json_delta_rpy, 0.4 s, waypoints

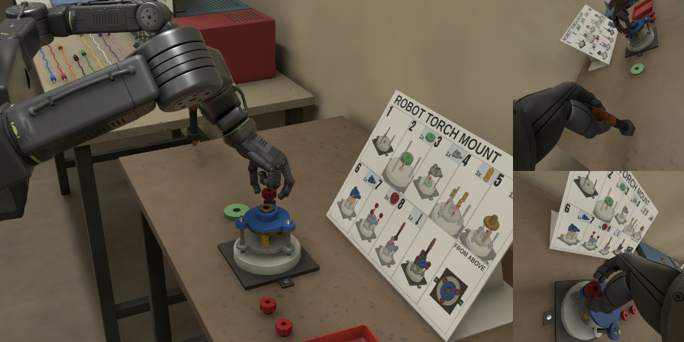R 544 -15 125, -1 0 -100, 83 -55 -1, 36, tips 12 15 104, 20 64 106, 6 63 105, -8 34 56, -18 33 50. L 464 361 189, 0 0 -100, -76 65 0, 15, tips 13 -24 105, 18 -53 106, 3 -51 106, -10 -45 102, -23 -46 92. Base. Camera 260 -1041 715, 22 86 -46, 97 -25 -2

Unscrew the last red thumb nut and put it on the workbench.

{"right": {"position": {"x": -0.1, "y": -0.1, "z": -3.9}, "rotation": {"roll": -0.2, "pitch": -0.5, "yaw": -11.4}, "grip": 0.46, "thumb": {"thumb_x": 0.1, "thumb_y": -0.8, "thumb_z": 0.1}, "index": {"index_x": 0.0, "index_y": 0.3, "index_z": 0.0}, "middle": {"middle_x": 0.0, "middle_y": 0.3, "middle_z": 0.1}, "ring": {"ring_x": -0.1, "ring_y": 0.1, "ring_z": -0.5}, "little": {"little_x": 0.2, "little_y": 0.0, "little_z": 0.1}}, "left": {"position": {"x": -0.3, "y": -0.2, "z": 1.0}, "grip": 0.00, "thumb": {"thumb_x": 2.4, "thumb_y": -14.1, "thumb_z": -4.0}, "index": {"index_x": -0.6, "index_y": 13.8, "index_z": -4.9}, "middle": {"middle_x": 0.6, "middle_y": 1.6, "middle_z": -0.4}, "ring": {"ring_x": 0.0, "ring_y": 0.1, "ring_z": 0.0}, "little": {"little_x": 0.1, "little_y": 0.0, "little_z": 0.0}}, "base": {"forward": -0.1, "left": 0.0, "turn_left": 0.0}}
